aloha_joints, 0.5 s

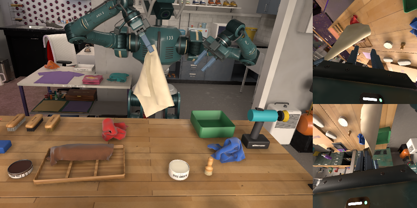R joints 104 36 -68 96 111 -84 -25, 455 -47 430, 15 54 -83, -98 0 -18, 2. L joints 83 58 -53 106 114 -85 16, 441 172 368, 12 -63 -77, 62 65 -43, 36. Torso joints 491. Base. Camera 1352 -60 604, -90 5 -43, 3 100 6
[1.443, 1.009, -0.933, 1.850, 1.993, -1.484, 0.284, 0.33, 1.819, 0.622, -1.195, 1.683, 1.929, -1.458, -0.437, 0.02, 0.491, 0.000, 0.000, 0.000]

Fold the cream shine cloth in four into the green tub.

[1.258, 1.057, -0.849, 1.826, 2.101, -1.360, -0.117, 0.33, 1.877, 0.605, -1.208, 1.666, 1.911, -1.533, -0.427, 0.00, 0.491, 0.000, 0.000, 0.000]
